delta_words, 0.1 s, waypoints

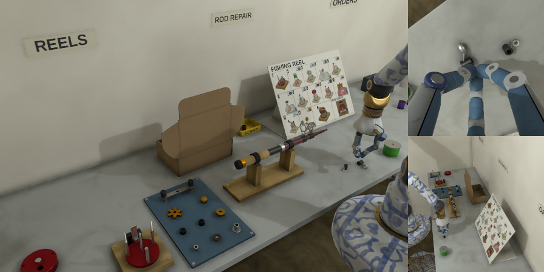R 535 651 977, -3 100 -1, -89 -2 46, 0, tips 0 -7 147, 7 4 147, -6 4 148. Base. Camera 703, -1 51 86, 100 1 0

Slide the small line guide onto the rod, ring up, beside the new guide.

R right 2 down 8 tipaway 0t500504498i494497497m506497497 B500500501
